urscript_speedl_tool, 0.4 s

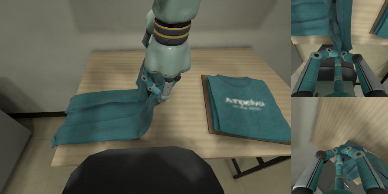R 31 271 475, -14 89 43, 2 44 -90, 2, tips 0 -6 147, 7 8 147, -10 6 146. L 43 271 236, 0 100 0, 84 0 54, 1, tips 0 5 147, 10 -6 141, -5 -8 148. Base. Head -3 50. Camera 537, 0 77 64, 100 0 0

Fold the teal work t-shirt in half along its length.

speedl(in_tool([0.057, -0.001, -0.006, 0.00, 0.00, 0.00]), a=5) # right
rq_move(172) # right
set_thumb([0.000, 0.000, 0.000]) # right
set_index([0.000, 0.000, 0.000]) # right
set_middle([0.000, 0.000, 0.000]) # right
speedl(in_tool([-0.029, 0.050, 0.001, 0.00, 0.00, 0.00]), a=5) # left
rq_move(180) # left
set_thumb([0.000, 0.000, 0.000]) # left
set_index([0.000, 0.000, 0.000]) # left
set_middle([0.000, 0.000, 0.000]) # left
set_base([0.000, 0.056, 0.000])
set_head([0.00, 0.00])
